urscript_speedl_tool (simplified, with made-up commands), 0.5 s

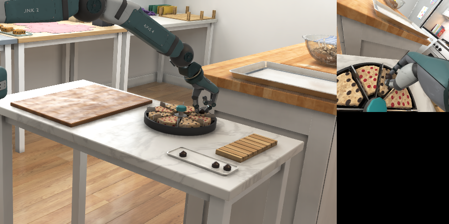R 156 483 1612, -6 98 21, 96 0 29, 9, tips 15 29 124, 16 63 125, 7 44 70. Base. Camera 534, 2 30 95, 100 -8 0

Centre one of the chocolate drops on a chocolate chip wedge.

speedl(in_tool([0.003, 0.000, -0.021, 0.00, 0.00, 0.00]), a=5)
rq_move(216)
set_thumb([0.000, -0.002, 0.000])
set_index([0.000, 0.003, 0.000])
set_middle([-0.002, 0.000, 0.005])
set_base([0.000, 0.000, 0.000])
